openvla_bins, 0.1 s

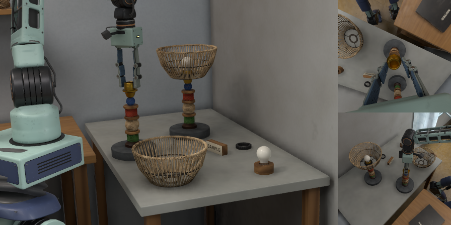R -135 -107 1919, 5 97 24, -83 -9 55, 49. Base. Camera 1350, -4 -97 -24

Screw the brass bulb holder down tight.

128 128 127 127 106 123 90 128 128 128
